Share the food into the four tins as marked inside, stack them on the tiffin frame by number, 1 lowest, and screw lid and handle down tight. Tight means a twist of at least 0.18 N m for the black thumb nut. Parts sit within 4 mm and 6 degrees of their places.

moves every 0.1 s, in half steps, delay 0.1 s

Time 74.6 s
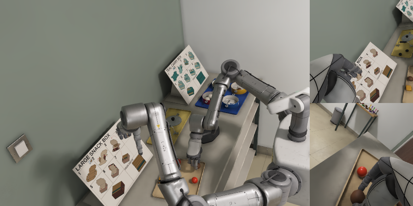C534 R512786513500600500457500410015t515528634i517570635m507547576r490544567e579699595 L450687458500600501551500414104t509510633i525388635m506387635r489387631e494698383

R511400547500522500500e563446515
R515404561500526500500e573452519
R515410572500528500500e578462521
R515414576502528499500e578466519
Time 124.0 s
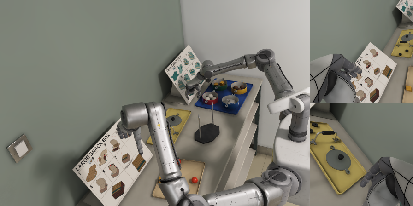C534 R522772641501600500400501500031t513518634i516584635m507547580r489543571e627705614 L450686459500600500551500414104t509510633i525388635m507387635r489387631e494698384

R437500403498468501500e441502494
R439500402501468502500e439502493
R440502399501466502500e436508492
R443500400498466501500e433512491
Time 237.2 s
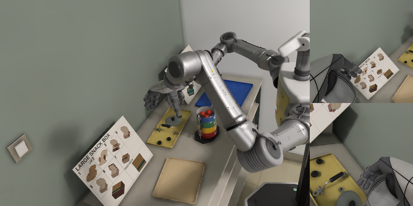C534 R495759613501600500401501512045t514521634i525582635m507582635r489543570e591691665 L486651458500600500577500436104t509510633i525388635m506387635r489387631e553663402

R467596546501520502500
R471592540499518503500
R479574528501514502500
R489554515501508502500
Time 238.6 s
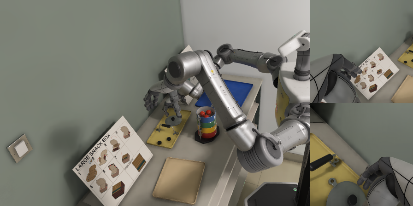C534 R487784623500600500404500528048t513519634i526583636m507583635r489543571e586709661 L486651458500600500577500436104t509510633i525388635m507387635r489387631e553663402

hold
R501512502t501504500i500495500m500497500
R501526502t501507500i500492500m500493500
R501534502t502510500i500489500m500490500e492520492
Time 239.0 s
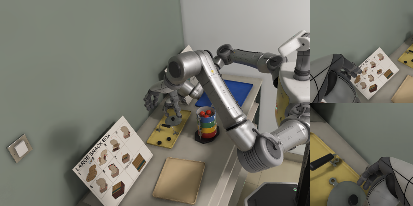C534 R487786623500600500404500528042t514522634i526579636m507580635r489543571e585711661 L486651458500600501577500436104t509510633i525388635m507387635r489387631e553663402

R503532501t502511500i500489500m500489500e493514494
R502522499t502510500i500489500m500489500e493512494
R502510499t501509500i500493500m500495500
Rt500503500i500495499m500495500
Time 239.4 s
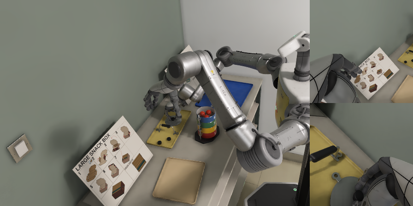C534 R487792623500600500404500528018t516533634i526567636m507567636r489543571e585713660 L486651458500600500577500436104t509510633i525388635m507387635r489387631e553663403

R502500499t500502499i499497499m500499499
Rt500508497i499494498m500495498r500500497
Rt501515494i498492497m500493496
R503500501t501516495r500500497
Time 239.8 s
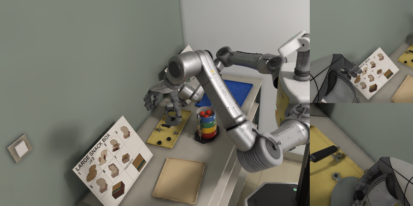C534 R487792623500600500404500528017t516533634i526565636m507566635r489544570e585713660 L486651458500600500577500436104t509510633i525388635m506387635r489387631e553663402

Rt501517495i499491497m500493497r500500497
Rt501516496r500500497
Rt501516496r500500497
Rt501516495r500501497
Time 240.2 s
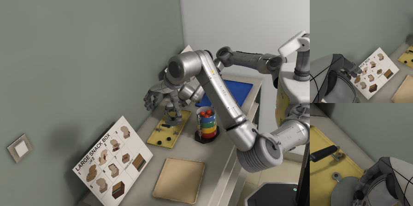C534 R487792623500600500404500528015t516534634i527565635m507566635r489544566e585713660 L486651458500600501577500436104t509510633i525388635m507387635r489387631e553663402

R503500501t501516495r500501497
Rt501516495r500501497
Rt501516495r500501497
Rt501516495
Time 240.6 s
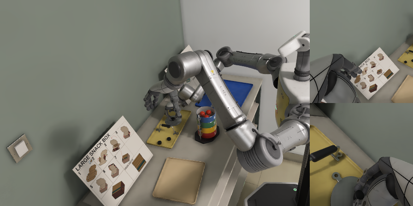C534 R487792623500600500404500528015t516534634i527565635m507566635r489545562e585713660 L486651458500600501577500436104t509510633i525388635m506387635r489387631e553663402

Rt501516495r500501499
R503488501t501516495r500501499
R503466501t501516495
R502444499501494502500t501516495
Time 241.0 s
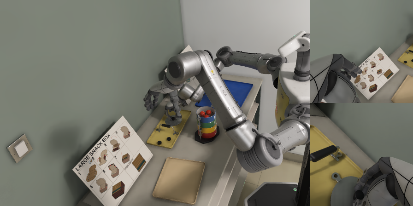C534 R487791624500600500404500528015t516534634i527565635m507566635r489546560e585713661 L486651458500600500577500436104t509510633i525388635m506387635r489387631e553663402

R503434497500484500500t501516495
R507438495500472500500t501516495
R510444494498464501500t501516495
R512452493500462500500t501516495
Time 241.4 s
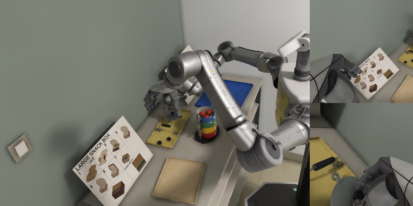C534 R488777623500600500401500510015t516534634i527565635m507566635r489546560e589703664 L486651458500600501577500436104t509510633i525388635m507387635r489387631e553663402

R513456490500462500500t501516495e511454506
R516458487500462500500t501516495
R517460489500462500500t501516495
R519462488497462499500t502516495
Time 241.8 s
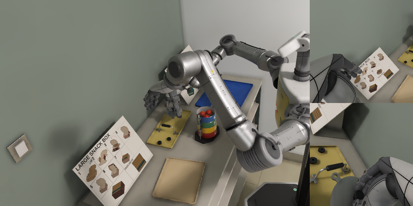C534 R490770621500600501401500486015t516534634i527565635m507566635r489546560e591696665 L486651458500600500577500436104t509510633i525388635m506387635r489387631e553663403

R518464486497462499500t502516495
R518464486500462500500t502516495
R517464484500462500500t502516495
R518466486500462500500t502516495
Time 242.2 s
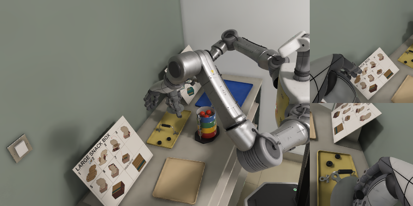C534 R494763618499600500409500459015t516534634i527565635m507566635r489546560e593688666 L486651458500600500577500436104t509510633i525388635m507387635r489387631e553663403

R520468485499460498500t502516495
R520468485499460498500t502516495m499493498
R519468483500462500500t502516495
R519468483500462500500
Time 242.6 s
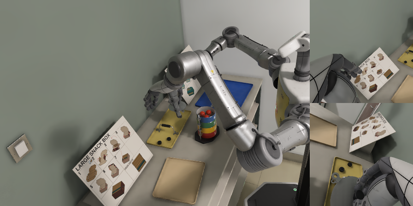C534 R497756615499600500424499435015t516534634i527565635m507566635r489546560e594683665 L486651458500600500577500436104t509510633i525388635m506387635r489387631e553663403

R520470485499462498500
R520472485499460498500t502516495i497491497e484496492
R522472484501460497500t502516495e484498492
R521472483502462499500t502516495e482506493
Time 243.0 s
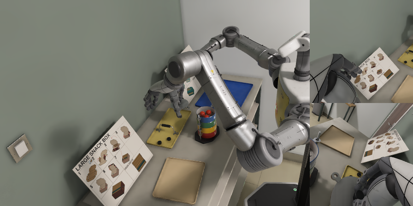C534 R501751612499600500445499417015t516534634i526565635m506566635r489546560e594682665 L486651458500600500577500436104t509510633i525388635m506387635r489387631e553663403

R523476482499462498500t502516495e481506491
R522476484499462498500t502516495e478506490
R523474484500460500500t502516495e478506490
R523478482502462499500t501516495e478504488
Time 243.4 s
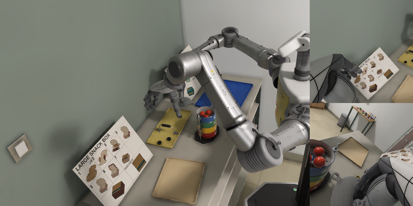C534 R506745608499600500473499404015t516534634i526565635m506566635r489546560e591683664 L486651458500600500577500436104t509510633i525388635m506387635r489387631e553663402

R525480481501462497500t501516495
R526480480501462497500t501516495
R526482480499462498500t501516495
R527484478500462500500t501516495
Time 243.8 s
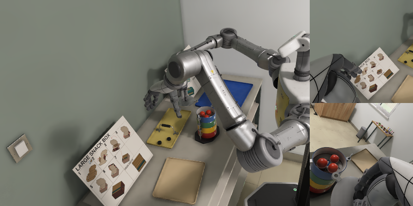C534 R511741604500600500501500400015t516534634i526565635m506566635r489546560e587683662 L486651458500600500577500436104t509510633i525388635m507387635r489387631e553663403

R529486477500462500500t501516495
R529488477500460500500t501516495
R529490477499462498500t501516495e473498483
R529490477501462497500t501516495
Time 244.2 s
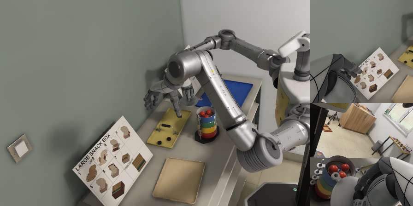C534 R516739599499600499529500404015t516534634i526565635m506566635r489546560e584683660 L486651458500600500577500436104t509510633i525388635m506387635r489387631e553663402

R531488476502462499500t501516495
R531490476500462500500t501516495
R531490476500462500500t501516495
R532492473499462498500t501516495
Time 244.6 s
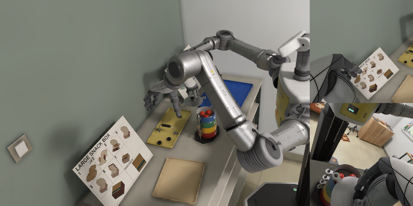C534 R522737594499600500554500416015t516534634i526565635m506566635r489546560e580683657 L486651458500600500577500436104t509510633i525388635m507387635r489387631e553663402

R534492473501462497500t500516495
R534492473502462499500t500516495e477496481
R536492472500462500500t500516495e477496481
R538494471500462500500t500516495e477500481
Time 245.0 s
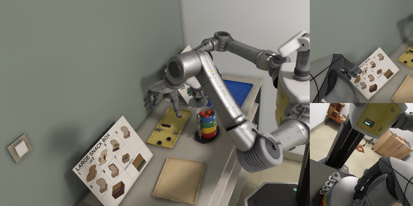C534 R528736589500600500573500431015t516534634i526565635m506566635r489546560e577683655 L486651458500600500577500436104t509510633i525388635m506387635r489387631e553663402

R538498471499462498500t500516495e477504481
R533506475499470498500t500516495
R525512481500480500500t500516495
R517514489500490500500t500516495
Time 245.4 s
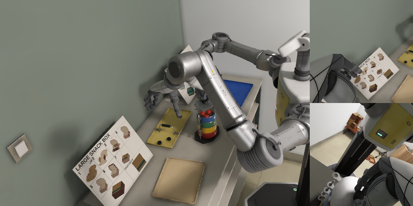C534 R536737583500600500588500452015t516534634i526565635m506566635r489546560e573683651 L486651458500600501577500436104t509510633i525388635m506387635r489387631e553663402

R509506496t500516495
R504500500t500516495
Rt500516495
Rt500516495
R502500499t499516495
R502504499t499516495
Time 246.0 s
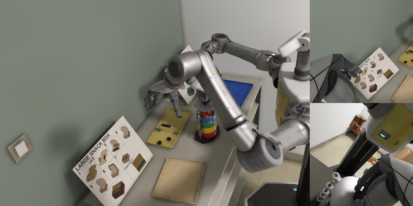C534 R536738582500600500588500453015t516534634i526565635m506566635r489546560e573684651 L486651458500600501577500436104t509510633i525388635m507387635r489387631e553663402

R501510497t499516495
R502516499t499516495
R502518499t499516495
R503516501t499516495
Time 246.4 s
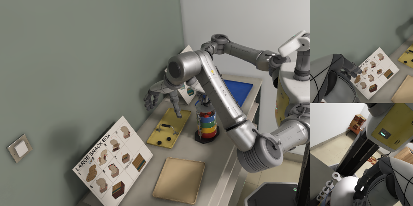C534 R536741582500600500588500453015t516534634i526565635m506566635r489546560e572686651 L486651458500600501577500436104t509510633i525388635m506387635r489387631e553663402

R504516500t499516495
R504516500t499516495
R503512501t499516495
Rt499516495
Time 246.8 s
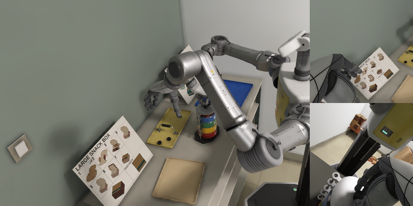C534 R536744582500600500588500453015t516534634i526565635m506566635r489546560e572688651 L486651458500600501577500436104t509510633i525388635m506387635r489387631e553663402

Rt499516495
Rt499516495
Rt499516495
R502504499t498516495
R502514499t498516495
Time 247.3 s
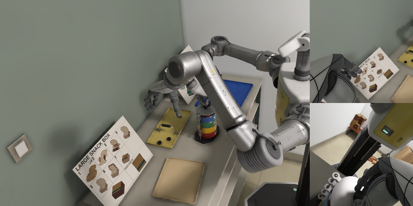C534 R536746582500600500588500453015t516534634i526565635m506566635r489546560e572688651 L486651458500600501577500436104t509510633i525388635m506387635r489387631e553663402

R503520501500502500500t498516495
R503518501t498516495
R503512501t498516495
Rt498516495
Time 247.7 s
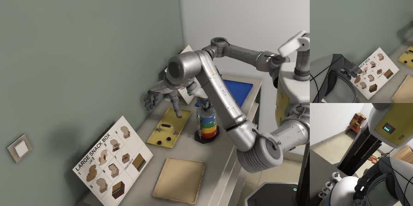C534 R536750582500600500588500452015t516534634i526565635m506565635r489546560e572691651 L486651458500600501577500436104t509510633i525388635m506387635r489387631e553663402

Rt498516495
Rt498516495
Rt498516495i499491498
R503500501t499508498i499496499m500497499
Rt500499500i499500500m500499500
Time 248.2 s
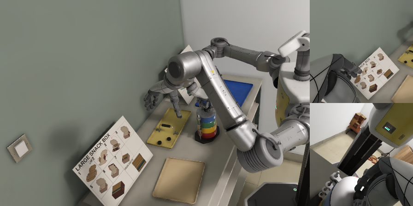C534 R536750582500600500588500452015t516534634i526565636m506565635r489546560e572691651 L486651458500600501577500436104t509510633i525388635m506387635r489387631e553663402

Ri499501500m500501500
hold
R503498501t500500499i500501500m500502500e496492495
Rt500499500i500501500e496492495
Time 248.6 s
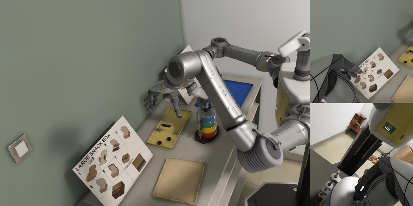C534 R536750582500600500588500452019t515532634i525567636m506567635r489546560e572690651 L486651458500600501577500436104t509510633i525388635m506387635r489387631e553663402

R502492499t499496500i500506499m500506500r500500501
R503486501t499492500i500510499m500509500r500498505
R503472501t498490500i500512500m500511500r500499506
R503454501t499493500r500499506
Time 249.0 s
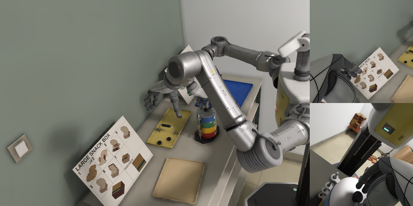C534 R536747582500600500588500452036t514525634i525577635m506576635r489545564e572688651 L486651458500600501577500436104t509510633i525388635m506387635r489387631e553663402

R493442503500504500500m501504500r500499506
R475440508500514500500r500499505
R458454513500524500500
R442476518500532500500
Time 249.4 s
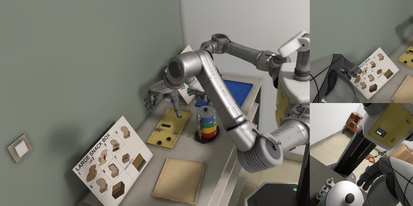C534 R531736583500600500583500444043t514521634i525580636m507580635r489544571e572683651 L486651458500600501577500436104t509510633i525388635m507387635r489387631e553663402

R434496519500536500500e489500489
R434510519500538500500e486502488
R438514517501540502500
R442518518501540502500
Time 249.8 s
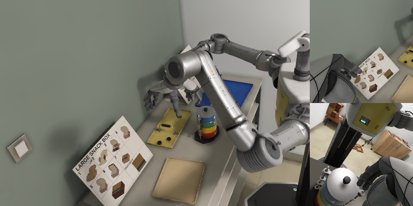C534 R519736586501600500568499427043t514521634i525580636m507580635r489544571e571683649 L486651458500600500577500436104t509510633i525388635m506387635r489387631e553663402

R446520516501540502500
R448524515501538502500
R450530515501538502500
R452534514499540503500
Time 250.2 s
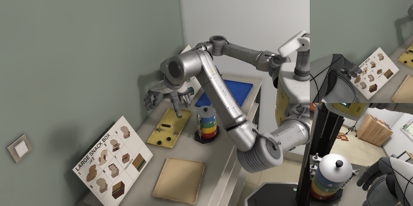C534 R507741590501600500545500411043t514521634i525580636m507580635r489544571e570686648 L486651458500600501577500436104t509510633i525388635m506387635r489387631e553663402

R455538512499540503500e495516498
R458538513501540502500e494512496
R458540513501538502500
R459542511501538502500
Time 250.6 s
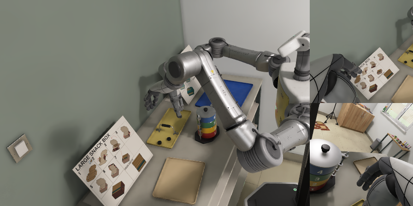C534 R497749592501600500517500402043t514521634i525580636m507580635r489544571e569689648 L486651458500600501577500436104t509510633i525388635m507387635r489387631e553663402

R457542512501540502500
R458544513501540502500
R458546513502540504500
R457550512502538504500e489518489
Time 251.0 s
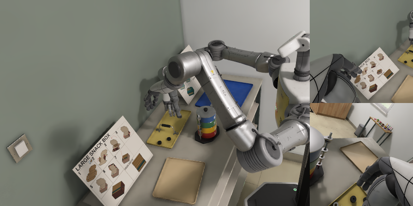C534 R487758595501600500489500401043t514521634i525580636m507580635r489544571e568693648 L486651458500600501577500436104t509510633i525388635m506387635r489387631e553663402

R457554512499538503500
R457556512499538503500
R466556508501532502500
R476546506501520502500
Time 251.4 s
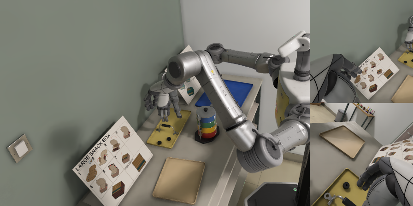C534 R478769597501600499463500407043t514521634i525580636m507580635r489544571e566697646 L486651458500600501577500436104t509510633i525388635m507387635r489387631e553663402

R491532504501510502500
R498514501
R502502499
hold
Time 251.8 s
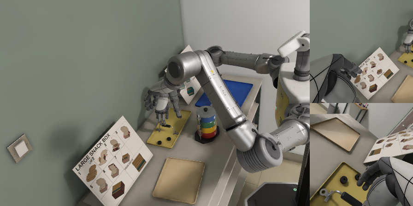C534 R475774598500600500457500410043t514521634i525580636m507580635r489544571e565701645 L486651458500600501577500436104t509510633i525388635m506387635r489387631e553663402

hold
R502516499t501503500i500496500m500496500
R500532500501502502500t501505500i500494500m500495500
R502540499m500495500e491524489
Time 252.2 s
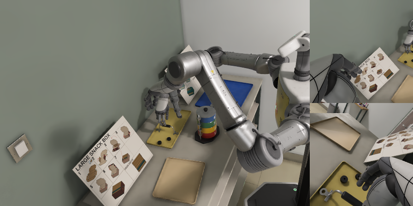C534 R475778598500600500456500410037t514523634i525577636m507577635r489544571e565703644 L486651458500600501577500436104t509510633i525388635m507387635r489387631e553663402

R503536501t501504500i500494500m500495500e487520486
R503524501t501503500i500494500m500495500
R503512501500500500500t500503500i500494500m500495500
R504504500t501503500i500494500m500495500
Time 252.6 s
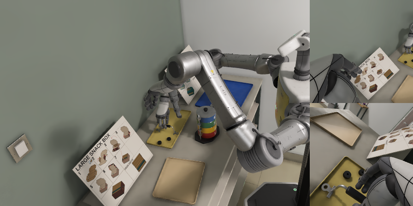C534 R475784598500600500456500410026t515528634i525570636m507571635r489544571e564705643 L486651458500600501577500436104t509510633i525388635m507387635r489387631e553662402

Rt501503500i500494500m500495500
R503500501t501504501i500494500m500495500
Ri500494500m500495500
Rt501504500m500495500
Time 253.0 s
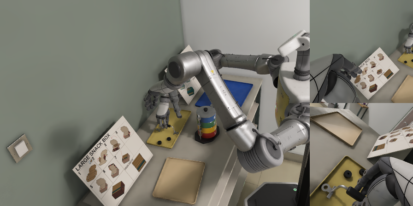C534 R475784598500600500456500410017t515531634i525564636m507565635r489544571e564706643 L486651458500600501577500436104t509510633i525388635m506387635r489387631e553662402

Rt501506500
Rt501506499i500496499m500499499
Rt501512497i499493498m499496498r500500498
Rt502517494i498490496m499493496r500500497
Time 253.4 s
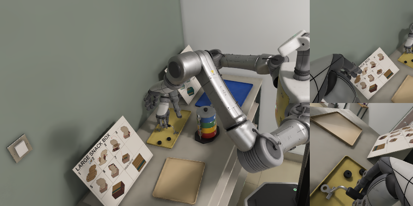C534 R475784598500600500456500410012t516534635i526561636m507563635r489544570e564706643 L486651458500600501577500436104t509510633i525388635m507387635r489387631e553662402

Rt502518494i498490496m499492496r500500497
Rt502519494i498488496m500491496r500500497
Rt502519494r500500497
Rt502519494r500500497
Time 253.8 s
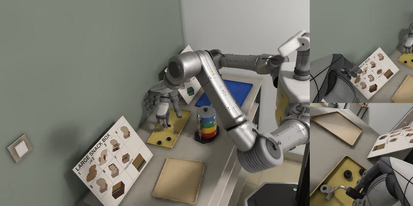C534 R475784598500600500456500410011t516534634i526560636m507562635r489544566e564706643 L486651458500600501577500436104t509510633i525388635m507387635r489387631e553662402

Rt502519494r500501497
Rt502519494r500501497
R504486498t502519494r500501497
R504464498t502519494r500501497
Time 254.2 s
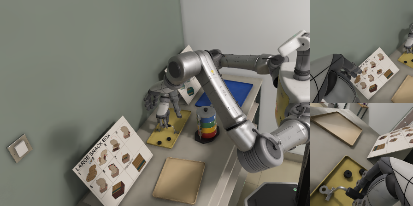C534 R475783598500600500456500410011t516534634i527560636m507562635r489545562e564705643 L486651458500600501577500436104t509510633i525388635m506387635r489387631e553662402

R506436500500494500500t502519494
R514410498500484500500t502519494r500501499
R526396494500474500500t502519494e502454504 Le494502507
R536396492500468500500t502519494m499492497e503450503
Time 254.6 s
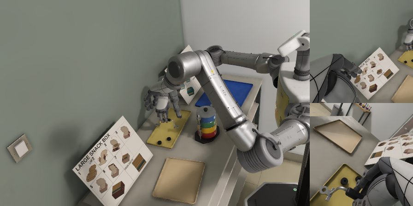C534 R478767597500600500465500406011t516534634i527560636m507562635r489546560e566697645 L486651458500600501577500436104t509510633i525388635m507387635r489387631e553662402

R540400487500462500500t502519494
R543406488499460498500t502519494
R546412490499460498500t502519494
R547416489499462498500t502519494
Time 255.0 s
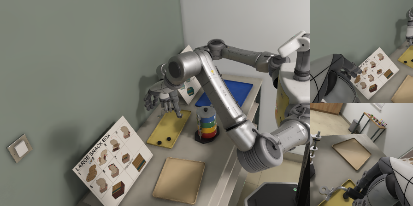C534 R486748595499600500492500400011t516534634i527560636m507562635r489546560e568689647 L486651458500600501577500436104t509510633i525388635m506387635r489387631e553663402

R548418486499462498500t502519494e497468493
R552422485499460498500t502519494e496466491
R558428484499460498500t502519494e500468494
R567440483499460498500t502519494e506476500
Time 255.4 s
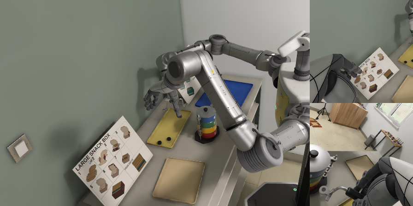C534 R496732592499600500520500402011t516534634i527560636m507562635r489546560e569682647 L486651458500600501577500436104t509510633i525388635m506387635r489387631e553663402

R577452481499460498500t502519494e511482506
R584466478499462498500t502519494e515486511
R591474475501462497500t502519494i497488495e515486511
R598478474501460497500t502519494e519492514
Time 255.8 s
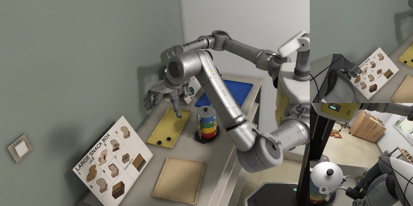C534 R510725588499600500542500409011t516534634i527560636m507562635r489546560e573679650 L486651458500600501577500436104t509510633i525388635m506387635r489387631e553663402

R599482473499462498500t502519494e519492514
R599488473499464498500t502519494e519494514
R588498476499470498500t502519494e516500513
R565512484499480498500e508506508
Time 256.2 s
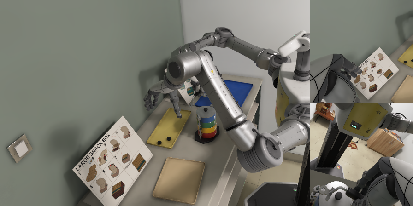C534 R530722583499600500565501424011t516534635i527560636m507562635r489546560e578676653 L486651458500600501577500436104t509510633i525388635m506387635r489387631e553663402

R537516491498490496500e502508504
R516510497
hold
hold
